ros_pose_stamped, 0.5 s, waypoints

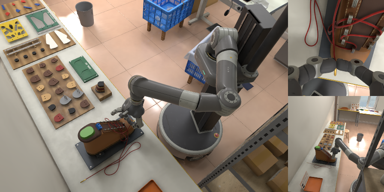R 615 260 115, 17 15 -97, 55 -83 -3, 0, tips 0 -12 158, 30 110 168, 0 9 161, -30 109 170. Base. Camera 701 771 1128, -16 -55 -82, -98 21 5
pose: {position: {x: 0.6154, y: 0.2602, z: 0.1152}, orientation: {x: -0.951, y: -0.286, z: -0.105, w: 0.049}}
gripper: {position: 0.0000}
thumb: {thumb_x: 0.0000, thumb_y: -0.0115, thumb_z: 0.1576}
index: {index_x: 0.0303, index_y: 0.1097, index_z: 0.1680}
middle: {middle_x: 0.0000, middle_y: 0.0087, middle_z: 0.1609}
ring: {ring_x: -0.0303, ring_y: 0.1088, ring_z: 0.1698}
base: {forward: 0.0000, left: 0.0000, turn_left: 0.000}

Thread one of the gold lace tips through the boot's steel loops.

pose: {position: {x: 0.5828, y: 0.3725, z: 0.2053}, orientation: {x: -0.979, y: -0.015, z: -0.029, w: 0.202}}
thumb: {thumb_x: 0.0000, thumb_y: -0.0087, thumb_z: 0.1562}
index: {index_x: 0.0303, index_y: 0.1010, index_z: 0.1733}
middle: {middle_x: 0.0000, middle_y: 0.0030, middle_z: 0.1578}
ring: {ring_x: -0.0303, ring_y: 0.1116, ring_z: 0.1678}
base: {forward: -0.0001, left: 0.0000, turn_left: 0.000}
